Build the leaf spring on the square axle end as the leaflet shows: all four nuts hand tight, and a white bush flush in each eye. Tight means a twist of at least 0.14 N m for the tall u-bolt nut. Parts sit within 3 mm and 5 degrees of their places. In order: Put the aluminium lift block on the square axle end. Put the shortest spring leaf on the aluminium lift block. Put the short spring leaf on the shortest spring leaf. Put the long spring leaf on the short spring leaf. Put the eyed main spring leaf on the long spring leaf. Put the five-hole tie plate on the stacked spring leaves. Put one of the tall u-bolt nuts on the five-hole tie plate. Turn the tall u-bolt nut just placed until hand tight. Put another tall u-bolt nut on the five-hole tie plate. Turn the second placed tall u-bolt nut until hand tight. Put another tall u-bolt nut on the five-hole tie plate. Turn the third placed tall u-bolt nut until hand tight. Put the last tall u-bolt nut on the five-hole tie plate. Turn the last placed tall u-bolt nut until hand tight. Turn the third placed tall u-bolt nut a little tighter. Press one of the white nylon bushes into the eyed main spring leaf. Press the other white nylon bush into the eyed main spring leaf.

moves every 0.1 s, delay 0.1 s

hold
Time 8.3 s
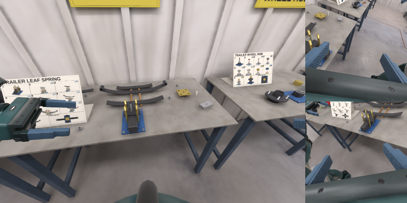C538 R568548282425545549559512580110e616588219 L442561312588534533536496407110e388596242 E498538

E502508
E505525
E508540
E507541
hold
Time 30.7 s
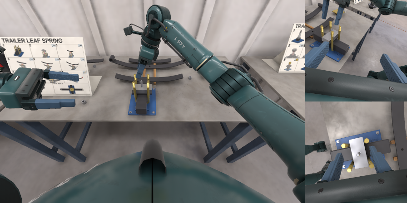C548 R482574360463593500498499600061e553553313 L444557316589534531534496406110e388592247 E500548

hold
hold
hold
R499500500
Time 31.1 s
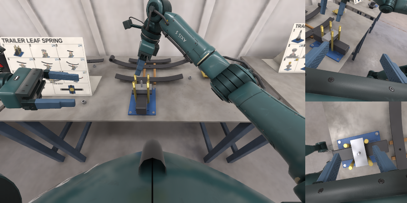C548 R482571360463593500497499600068e553551313 L444557316589534531534496406110e388592247 E500548

hold
R500500500 B502500504
B505501511
B508502519
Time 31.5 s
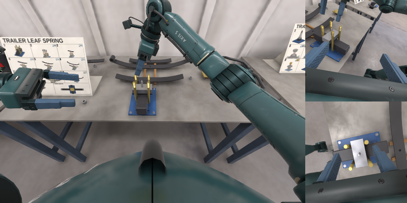C548 R482571360463593500497499600068e553551313 L444557316589534531534497406110e388592247 E500548

B511503527
B514503534
B518504541
B520505548
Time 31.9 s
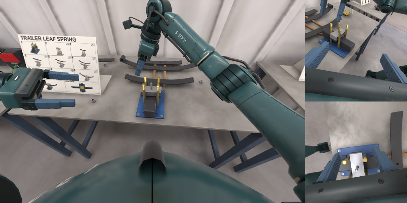C548 R482571360463593500497499600068e554551311 L444557316589534531534497406110e389592248 E500548

B523506555
B525506560
B528507566
B529508570
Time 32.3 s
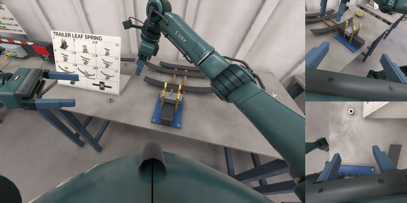C548 R482571360463593500497499600068e555551310 L444557316589534531534497406110e389592248 E500548

B531509574
B532509577
B533509580
B534509583
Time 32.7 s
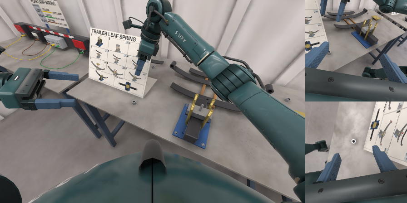C548 R482571360463593500497499600068e556551309 L444557316589534531534497406110e389592249 E500548

B535510584
B535510583
B535509583
B534509582
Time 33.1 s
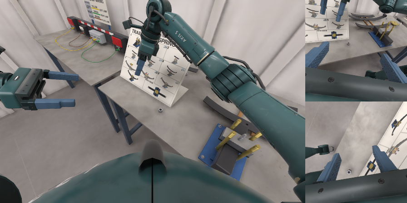C548 R482571360463593500497499600068e556551309 L444557316589534531534496406110e389592248 E500548

B533509580
B532509577
B531509574
B529508570
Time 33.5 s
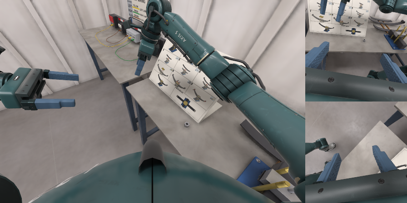C548 R482571360463593500497499600068e556551310 L444557316589534531534496406110e389592248 E500548

B527507566
B526506562
B523506555
B520505548
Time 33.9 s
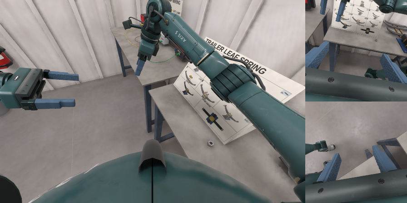C548 R482571360463593500497499600068e555551310 L444557316589534531534496406110e389592248 E500548

B518504542
B515503535
B512503528
B508502520
